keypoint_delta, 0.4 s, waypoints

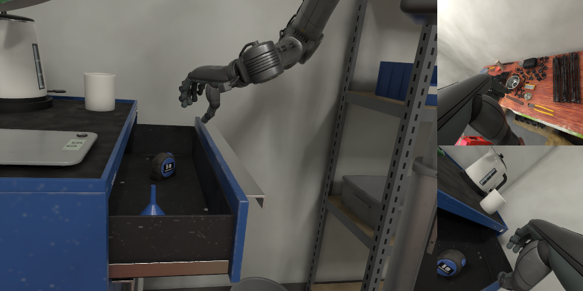R -48 153 881, -22 85 47, -75 -46 48, 53, tips 18 20 148, 25 91 149, 4 91 149, -15 91 145, -32 94 130. L 296 41 -183, 0 100 0, 58 0 82, 114, tips 18 13 147, 25 -124 148, 5 -124 149, -15 -125 145, -33 -123 122. Camera 340, 2 27 96, 100 -8 0

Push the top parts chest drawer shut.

R608529514507505479521518491t500500500r500500500l500500500 L500500500499501499499500499
